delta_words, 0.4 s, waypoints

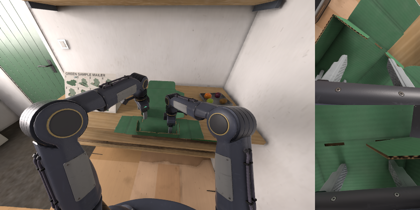R 87 551 473, 0 100 0, -6 0 -100, 80. L -89 428 481, -2 98 17, -50 -16 85, 76. Base. Camera 1415, 1 61 79, 100 -1 0

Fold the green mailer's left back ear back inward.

R down 14 tipaway 0 open 1 L left 8 up 2 away 28 tipnear 1 ccw 17 tipright 3 close 9 B500500500
